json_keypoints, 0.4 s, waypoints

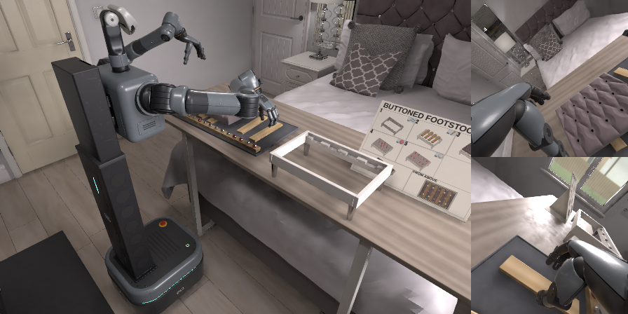R 600 -292 72, 8 1 -100, 2 -100 0, 52, tips 16 13 123, 27 81 124, 6 81 124, -16 82 121. L 529 156 297, 0 0 -100, -100 0 0, 96, tips 17 13 122, 29 -106 123, 6 -107 125, -18 -107 121. Base. Camera -467 -1115 767, 59 58 -56, 69 -72 -2
{"right": {"points": [590.2, -292.3, 191.5, 598.9, -255.6, 72.0, 600.1, -327.6, 71.7], "thumb": [16.5, 12.5, 122.9], "index": [26.7, 81.0, 124.5], "middle": [5.6, 81.1, 124.2], "ring": [-15.7, 81.7, 121.2]}, "left": {"points": [529.4, 155.8, 416.7, 471.4, 155.8, 296.7, 587.4, 155.8, 296.7], "thumb": [16.9, 12.6, 122.0], "index": [29.1, -106.0, 123.5], "middle": [5.6, -106.9, 124.6], "ring": [-18.0, -107.0, 121.0]}, "base": [0.0, 0.0, 0.000]}

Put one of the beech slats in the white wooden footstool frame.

{"right": {"points": [585.4, -296.5, 142.9, 594.3, -259.9, 23.4, 595.0, -331.9, 23.1], "thumb": [16.5, 12.2, 123.0], "index": [26.5, 81.1, 124.4], "middle": [5.6, 81.1, 124.1], "ring": [-16.0, 81.5, 121.1]}, "left": {"points": [529.3, 155.7, 416.8, 471.3, 155.7, 296.8, 587.3, 155.7, 296.8]}, "base": [0.0, 0.0, -0.001]}
